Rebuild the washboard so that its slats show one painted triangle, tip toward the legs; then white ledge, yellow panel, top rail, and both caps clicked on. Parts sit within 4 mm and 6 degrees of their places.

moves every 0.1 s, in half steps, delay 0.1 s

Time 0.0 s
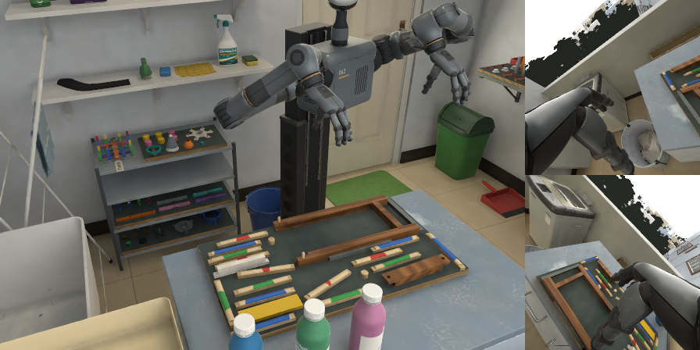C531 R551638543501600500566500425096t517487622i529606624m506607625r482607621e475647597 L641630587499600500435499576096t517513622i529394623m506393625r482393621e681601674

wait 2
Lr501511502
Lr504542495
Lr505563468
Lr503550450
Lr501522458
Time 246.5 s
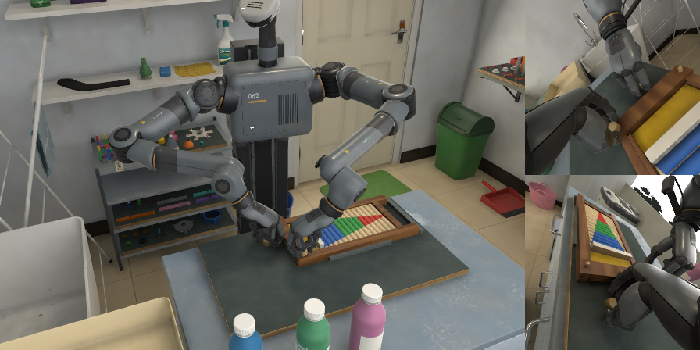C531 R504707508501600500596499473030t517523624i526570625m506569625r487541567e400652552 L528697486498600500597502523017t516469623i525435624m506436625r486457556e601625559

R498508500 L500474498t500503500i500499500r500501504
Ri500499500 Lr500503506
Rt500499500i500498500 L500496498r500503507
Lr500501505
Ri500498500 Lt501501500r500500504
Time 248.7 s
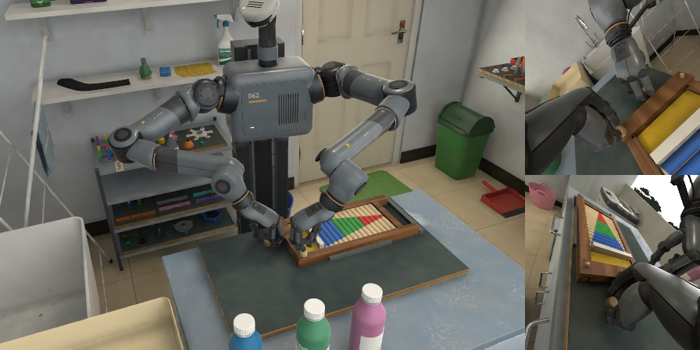C531 R505707508501600500596499473028t517526623i526570625m506570624r487541566e400652552 L528693485498600500597502523004t517465623i524443625m506447625r487460567e601622559

Rt500497501 Lt500496500i500505500
Rt500496501 Lt500496500
Lt500496501
Rt501495501 Lt500499500m500501500
Lt501492497i500505498m500504498r500500499
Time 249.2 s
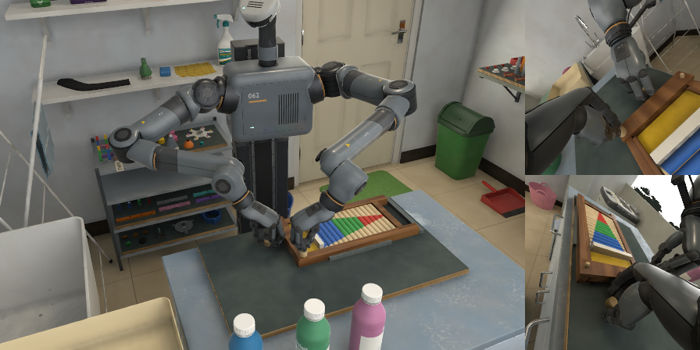C531 R505707508501600500596499473027t517526623i526570625m506570624r487541566e400652552 L528693485498600500597502523000t517461624i524448625m506449625r487460567e601622559

Ri500498500 L498502498t501489495i499507497m500505497r500500497
Rt500494501 L498504500t502480492i499511495m500509495
L500508500t501489496i499506497m500504498r500500497
L500510500t501498499i500502499m500499500r500500497
Ri500499500 L498512498t500499500i500501500r500500497
Rt500494500 L500512498r500500497
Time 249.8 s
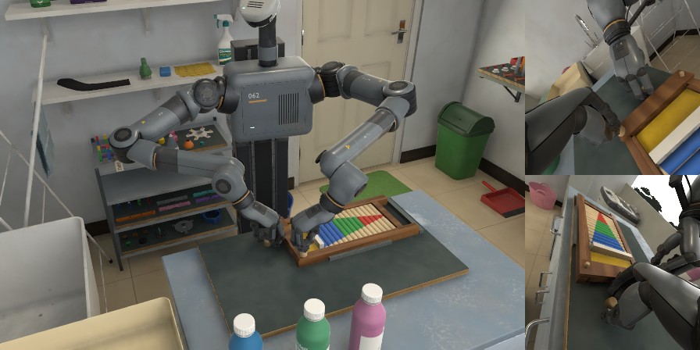C531 R505707508501600500596499473028t517525624i526569625m506570624r487541566e400652552 L529694485498600500597502523000t517458623i524448625m506451623r487460563e601622559

L500512500t500498499r500499498
Rt500494500 L502516500r500499500
Rt500497500 L502518500t501493497i500504498m500502499
Rt500499501 Lt502483493i499509496m500507497
Rt500501501 L504514500t504473488i499514494m500511494r500499499
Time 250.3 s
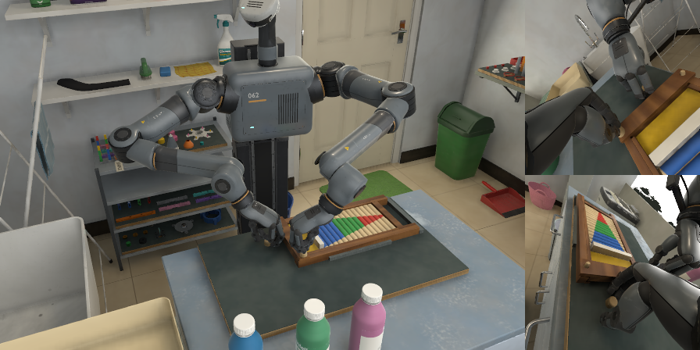C531 R504707508501600499596499473034t517519624i526570625m506570624r487541566e400652552 L528695485498600499597502523000t517460623i524449624m506451623r487459560e601623559

Rt500502500 L504506500t503477491i499514495m500511496r500499498
L504498500t503483494i499512496m500507497
Rt501502500 L502492498t502489496i499509497m500505498
Rt501503500 L500490498t501496499i500502499m500498500r500501501
Rt501504500i500501500 L500492498t501496499i500501499r500501503
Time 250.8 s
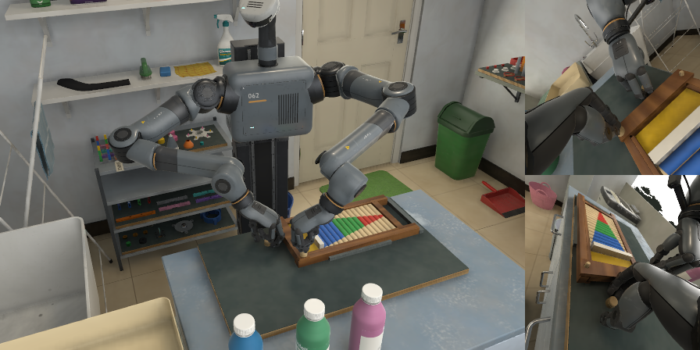C531 R504707508500600500596500473033t517520624i525569625m506570624r487541566e400651552 L528694485498600500597502523000t516459623i524450625m506453623r487458559e601623559

Rt500505500 Lt501495499i500502499r500501504
L500500498t501492497i500503498m500501499
Rt500505499
Rt500505499 Li500502499
Rt500506499 Lt501497499i500497500m500496501r500500501
Lt501508500i501488501m500489501r500501502
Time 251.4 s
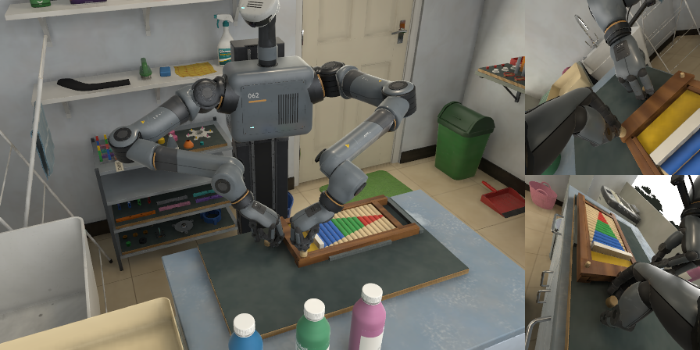C531 R504707508500600500596500473031t517522624i526570625m506570624r487541566e400651552 L528693485499600500597501523000t516460623i524451624m506452623r487459563e601622559

Rt501506499 Lt500516500i502483500m500486501r500501504
Li502484500m500484500
Rt501507499 Lt500510500i501488499m500489500
Lt501503500i500495499
Rt500505499 Li500499500
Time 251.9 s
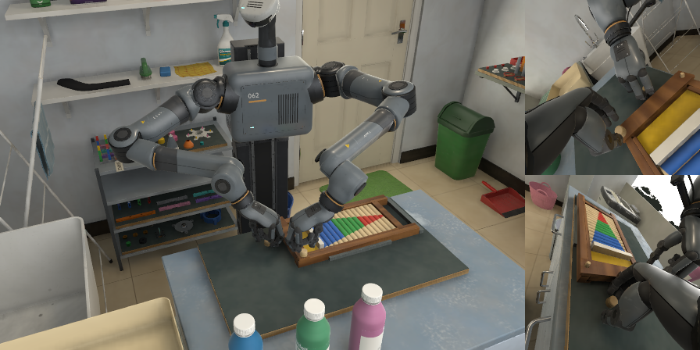C531 R504707508500600500596500473029t517524624i526569625m506570624r487541566e400651552 L528693485499600500597501523023t516474623i525434625m506435624r487460567e601622559

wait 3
Rt500501500
Rt501500500
Rt500499500
hold
Rt500498500 L500510500
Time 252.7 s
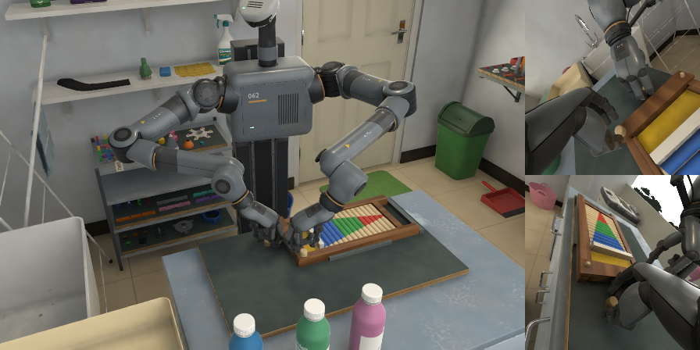C531 R504707508501600500596499473025t517527623i526569624m506570624r487541566e400651552 L528693485498600500597501523028t517475623i525431625m506431624r487460567e601622559

Rt500498501i500502501 L500522502
Rt500497501 L502528500e496508496
Rt500497501 L502526500
Rt500496500i500503500 L500516500
hold
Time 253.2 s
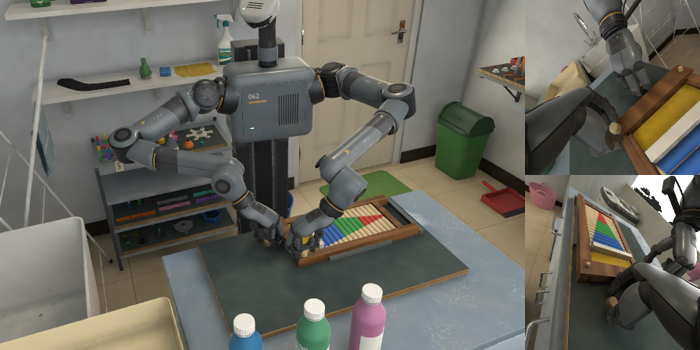C531 R504707508501600500596499473026t517527623i525568625m506570624r487541566e400652552 L529698486499600500597501523028t517475623i525431625m506431624r487460567e600624559

Rt500495501i500504501
hold
R500500500500500500500t500495501
hold
Ri500503500
Rt500501500
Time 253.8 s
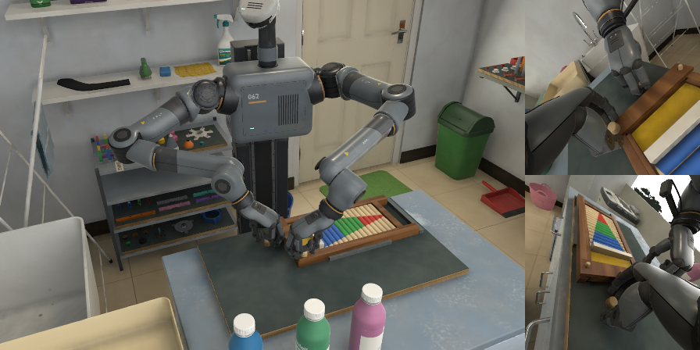C531 R504706508501600500596499473031t517522624i526570625m506570624r487541566e400652552 L528699486499600500597501523028t517475623i525431625m506431624r487460567e600625558

hold
Rt500502500 Li500502499
Lt500494500i499506499m500505500
Rt500502500 L502500498t500489500i500505500m500511500
Ri500499500
Rt500503499 Lt500496500i500504500m500505500
Lt500502500i500505500m500499500
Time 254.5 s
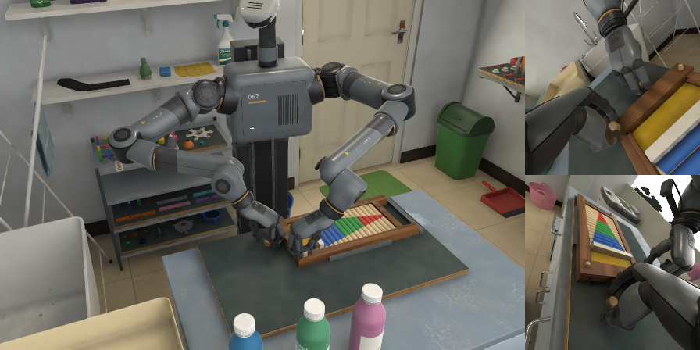C531 R504706508501600500596499473032t517522624i526572625m506570624r487541566e400652552 L529699485498600500597501523014t517468624i525436625m506439625r487460567e600625558

Ri500499500 Lt500495498i500502499m500503498
Rt500499500i500499500 Lt501487496i500504498m500507497r500500497
Lt502482494i499507497m500509496
Ri500498499 L502498500t501487496i500506498m500507497r500500497
L500496500r500500497
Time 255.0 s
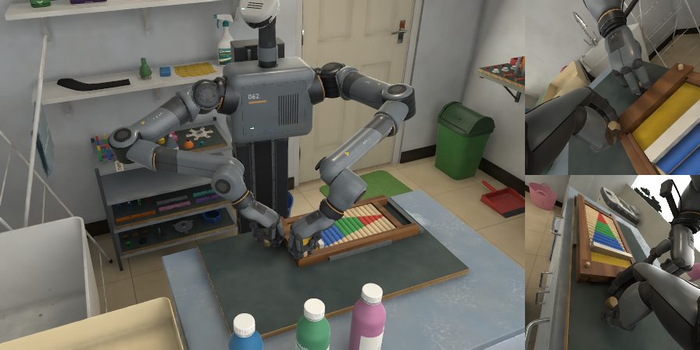C531 R504707508501600500596499473029t517524623i526571625m506570624r487541566e400652552 L529699485498600500597501523011t517466623i525437624m506439624r487460564e600625558

L500494500r500500497
Lr500500497
Ri500501501
Lr500500497
hold
hold
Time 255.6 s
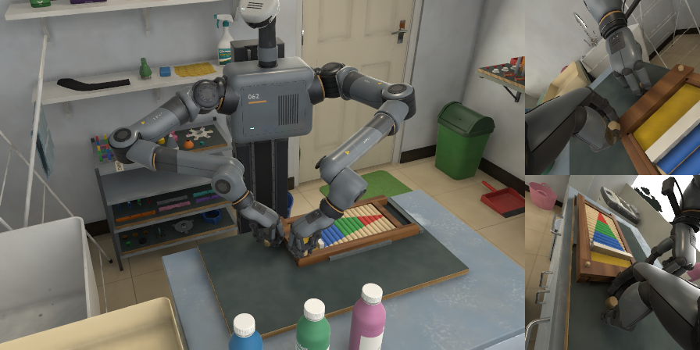C531 R504707508501600500596499473029t517524623i526569625m506570624r487541566e400652552 L529698485498600500597501523011t517466623i525437624m506439624r487460560e600624559

Lr500499499
hold
Ri500501500 L502500502
Lr500499499
L502500502
Lt501486496i499507498m500508497r500499499
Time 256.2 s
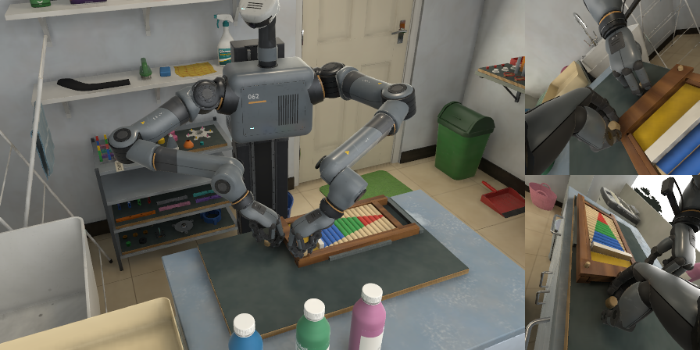C531 R504707508501600500596499473029t517524623i526569625m506570624r487541566e400652552 L529698485498600500597502523011t517466623i525437624m506439624r487459557e601624559

Lt501487496r500499499
Lt501486496
Ri500501500 Lt501494498i500504499m500504498
L502504502t500501500i500500499m500500499r500501501
Lt500501500i500499500m500499500
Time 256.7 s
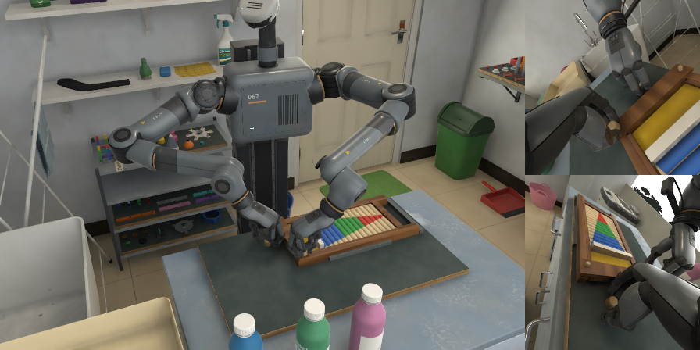C531 R504707508501600500596499473029t517524623i526569625m506570624r487541566e400652552 L529698485498600500597502523011t517466623i525437624m506439624r486457556e601624559

Lt500501500i500498500m500499500
Rt499500501 L500494500t500502500i500498500m500498500
L500482500t500503500i500497500m500497500
L500472500t500503500
L498472498t500503500i500499500m500498500r500501503
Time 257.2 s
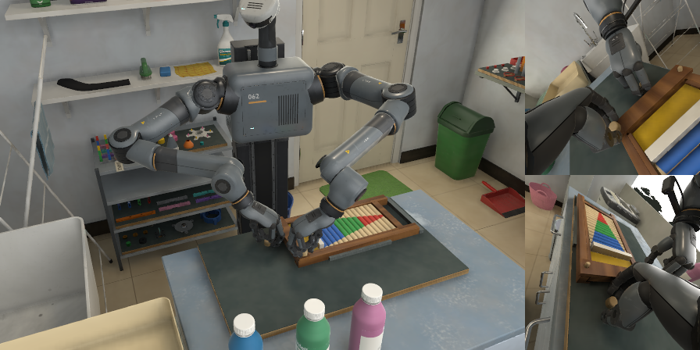C531 R504706508501600500596499473029t517524624i526570625m506570624r487541566e400652552 L529697486498600500597501523018t517469623i525434624m506435624r487458557e601624559

L498480498t500503500r500501505
Ri500499500 Lm500499500r500501505
Rt500499500 Lr500500506
Lt500501500
Rt500499499 Li500499500r500500504
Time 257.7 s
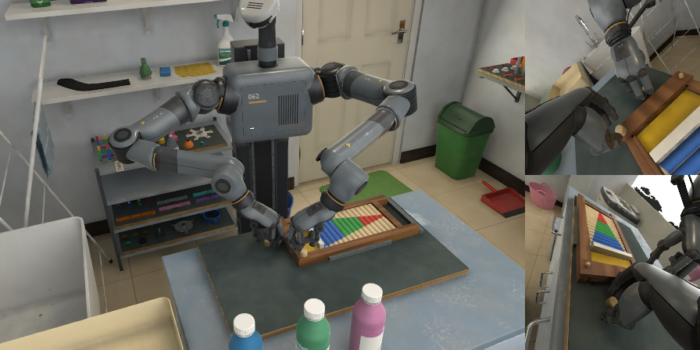C531 R504706508501600500596499473029t517524624i526569625m506570624r487541566e400652552 L529692485499600500597501523023t517473623i525433624m506433624r487460563e601622559

Lt500496500i500504500m500505500
hold
Lm500505500
Lt500497500i500504500m500505500
Ri500501500 Lt500497500i500504500m500505500
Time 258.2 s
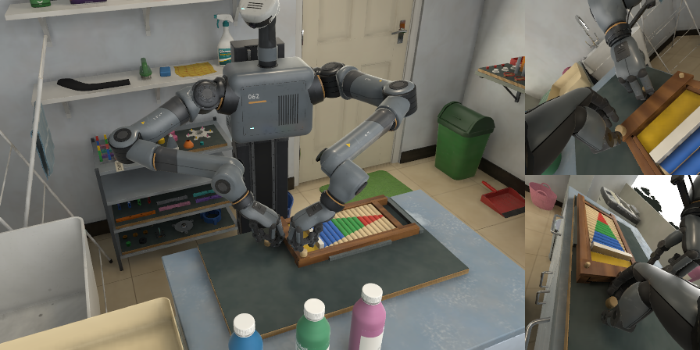C531 R504707508501600500596499473029t517523623i526569625m506570624r487541566e400652552 L529693485498600500597501523016t517469623i525436624m506438625r487460567e601622559

Rt500501500 Lt500497500i500504500m500505500
Lt500497500i500504500m500505500
Lt500497500i500504500m500505500
Lt500497500i500504500m500505500
Lt500496500i500504500
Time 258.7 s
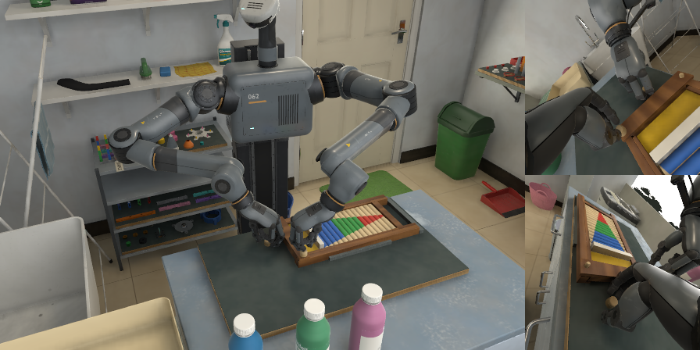C531 R504707508501600500596499473029t517524623i526570624m506570624r487541566e400652552 L529693485498600500597501523004t517465623i524442624m506446625r487460567e601622559

Li500504500
Rt500500501 Lt500496500i500504500
Lt500496500
Lt500499500i500501500
Lt501492497i500505498m500504498r500500498
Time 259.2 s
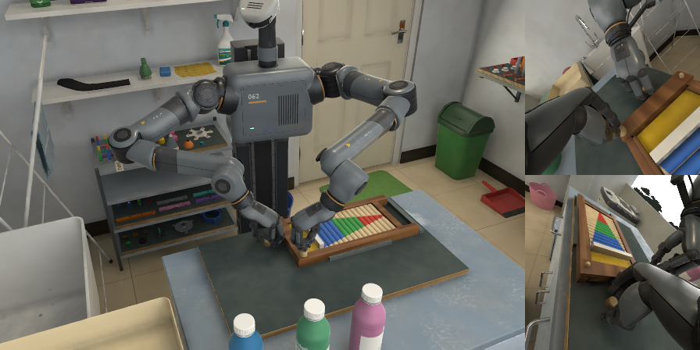C531 R504706508501600500596499473029t517524624i526570625m506570624r487541566e400652552 L529693485498600500597501523000t517460624i524447625m506449625r487460567e601622559

Lt502483493i499510496m500509495r500500497
Lt502482493i499510496r500500497
L500504500t501491497i500506498m500503498r500500497
L500508500t501499500i500502499m500499500r500500497
L500510500t500500499i500501499r500500497
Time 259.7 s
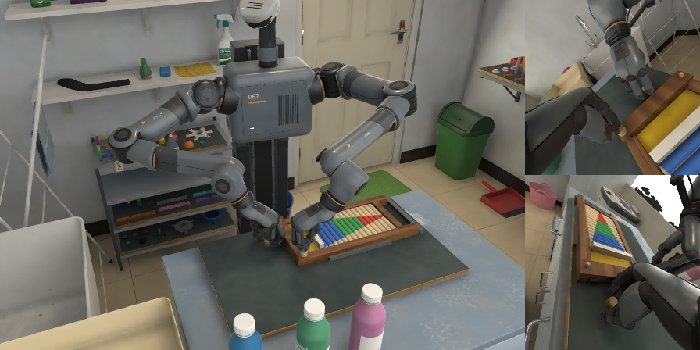C531 R504706508501600500596499473029t517524624i526570625m506570624r487541566e400652552 L529693485498600500597501523000t516458623i524448625m506451624r487460563e601622559

Rt500500499 L500512500t500499499r500500497
L500512500r500499498
L500514500i500502500r500499500
L502520500m500501500
Ri500499500 L504522500r500500501
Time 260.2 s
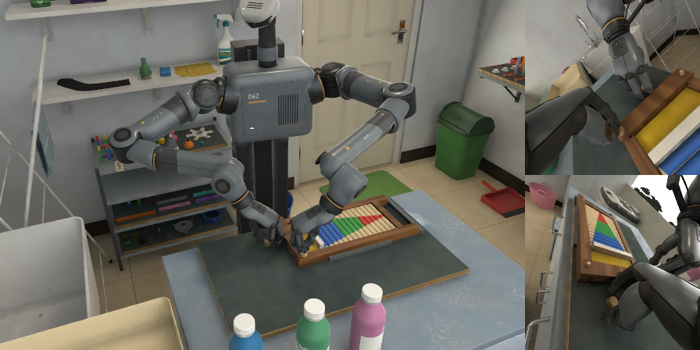C531 R504707508501600500596499473029t517524623i526570625m506570624r487541566e400652552 L528695485498600500597502523000t516459623i524449624m506450623r487459560e601624559

L504522500
L504514500t501497499i500499500e498496500
L504504500
L504496500t500497499
Ri500501500 L502488500t500498499
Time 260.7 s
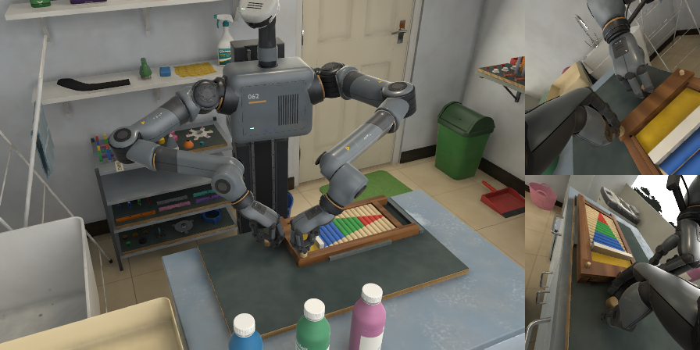C531 R504707508501600500596499473029t517524623i526569624m506570624r487541566e400652552 L529695485498600500597502523000t516460623i524449624m506451624r487459561e601623559

L500486500
Rt500500501
L500498500
Lt500498500
hold
Lt500499500i500499500m500498500r500500501
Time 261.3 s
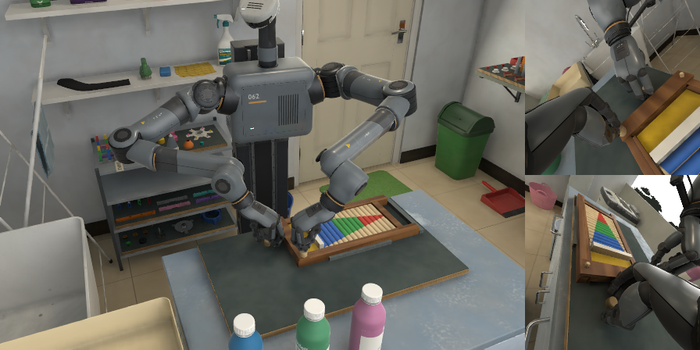C531 R504706508501600500596499473029t517524624i526570624m506570624r487541566e400652552 L529693485498600500597501523000t516460622i524448624m506451624r487459561e601622559

Lt500507501i501492501m500490501r500501503
Rt500500499 Lt500514501i501485501m500487501r500501505
Lt500515500m500485500r500501505
Lt500509500i501490500m500489500r500500503
hold
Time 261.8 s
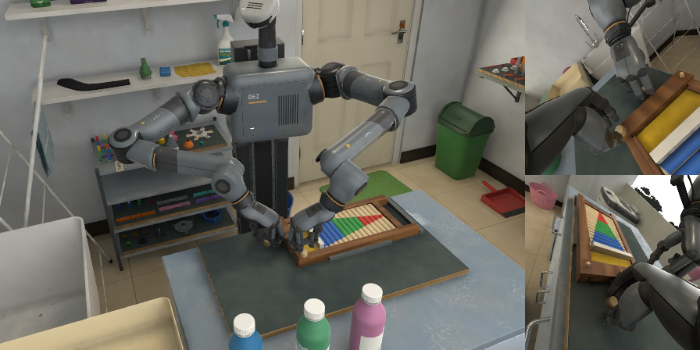C531 R504707508501600500596499473029t517524623i526570624m506570624r487541566e400652552 L529693485498600500597501523022t516473623i525434625m506436624r487460566e601622559

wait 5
Rt500500501
hold
Ri500500501
hold
hold
Ri500500499 L500508502
L502518502
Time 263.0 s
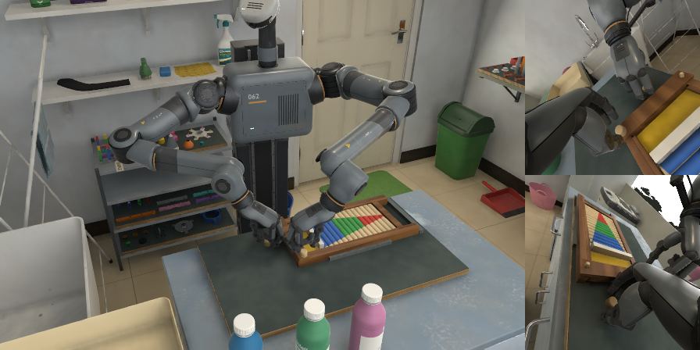C531 R504706508501600500596499473029t517524624i526570625m506570624r487541566e400652552 L529693485498600500597501523028t516475624i526431625m506431625r487460567e601622559

L502526502
L500526500
Rt500499499 L500518500
L500508500
hold
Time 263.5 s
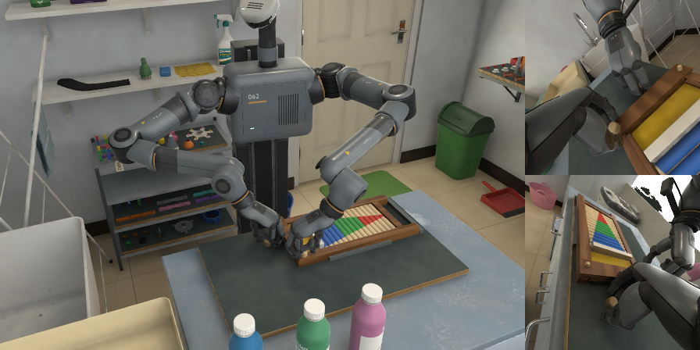C531 R504706508501600500596499473029t517524624i526570624m506570624r487541566e400652552 L529699486498600500597502523028t516475624i526431625m506431625r487460567e601625559

hold
Lt501499500i500502500m500501500
Ri500500501 Lt501493500i499507499m500506500
Rt500500501 Lt500490500m500510500
Lt500498499i500503499m500501499
Lt501495498i500505498m500500498r500500498
Li500503499r500500497
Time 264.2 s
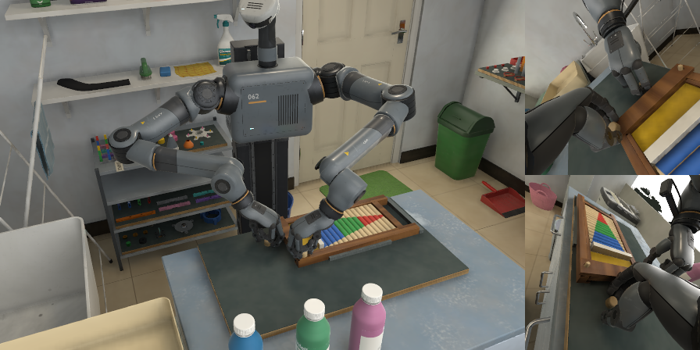C531 R504706508501600500596499473029t517524624i526569625m506570624r487541566e400652552 L528699486498600500597501523016t517468623i525436624m506437625r487460567e601625559

L502500500t501493498i500505499m500504499r500500497
Lr500500497
Lt500494498i500506499m500504499r500500497
Lt500492498m500504499r500500497
Rt500501499i500501499 Li500506499m500505499r500500497
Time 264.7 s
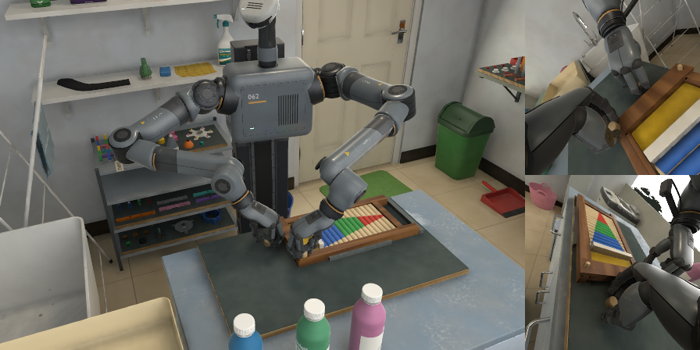C531 R504706508501600500596499473029t517524624i526569625m506570624r487541566e400652552 L529699486498600500597501523013t517466622i525437624m506437624r487460562e601625559

Lt501492498m500505498r500500497
Lt501491498i499507498m500506498r500499498
Lr500499498
Rt500501500i500499500 Lm500505498
L502498500t501490497r500499499
L502496500t501488496i499508498m500506498
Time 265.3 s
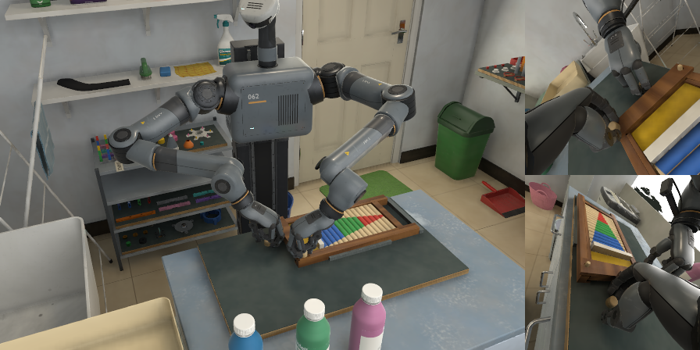C531 R504707508501600500596499473029t517524623i526570624m506570624r487541566e400652552 L529699486498600500597501523012t517466623i525438624m506437624r487459557e601625559

L502494500t502486495i499509497m500508497r500499499
Li499510497r500499499
Lt502485495i499511497m500509497
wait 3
R500496500t500503500i500498500m500497500 L500500500t501489496i499507497m500506497
R500490500t500508500i499493500m500491500 L502504500t500497499i500502499m500502499
Rt500511500i499490500m500489500 Lt500501500i500499500m500499500
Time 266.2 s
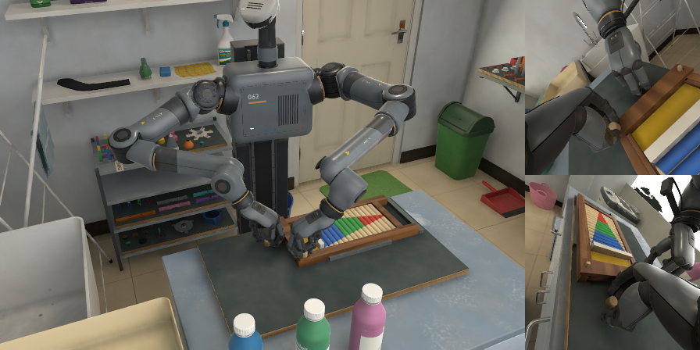C531 R504707508501600500596499473029t517524623i526569624m506570624r487541566e400652552 L529698486498600500597501523011t517466623i525438625m506438625r486457556e601625559

Rt500501500i500501500m500499500 L502498502t500501500i500499500m500498500
Rt500505499i500499500m500498499r500500498 L504476504t500502500i500498500m500498500e504480504
Rt501506498i500498499m500498498r500500497 L513454509t500502500i500498500m500498500e515468513
Rt501507498i500496499m500496498r500500497 L538454531500498500500t500506500i501494500m500495500r500501502e540464533
R502496502m500497499r500500497 L564468554500494500500t500507501m500496500r500501505
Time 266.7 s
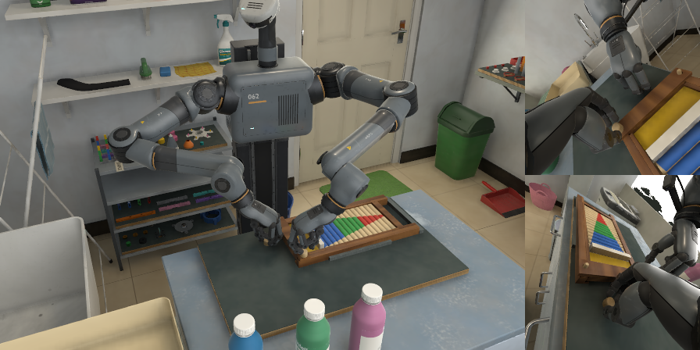C531 R504705508501600500596499473014t517533623i525564624m506562624r487541565e400651552 L530694486499600500597501523017t517468623i525435625m506435625r486457556e603622560

R502472502t500505499r500500497 L579484563502494502500i500497500r500500506
R504446504500498500500r500500497 L583496564502494502500r500501505
R511432519500484500500r500500497 L585502566502494500500t500502500r500501505e560480580
R519432539500468500500 L583502566500494500500
R530456560500450500500r500501497 L581500566500494500500r500501503
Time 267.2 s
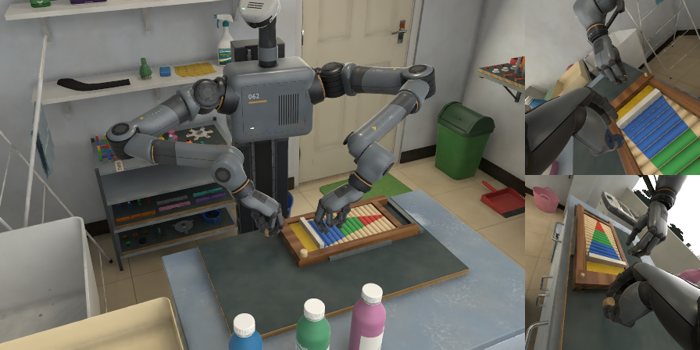C531 R505696510501600500598499478013t517533623i525563624m506561624r487541560e399647551 L551689502498600500596502529028t517475624i526430625m506431625r487459564e620615579

R539486575502440500500 L583500566502494500500
R535508564502448500500 L585502566502494500500
R523520542500464500500i500497499r500501499 L583502562502494500500e524486585
R510516521502482500500 L566500551502494500500
L545500537
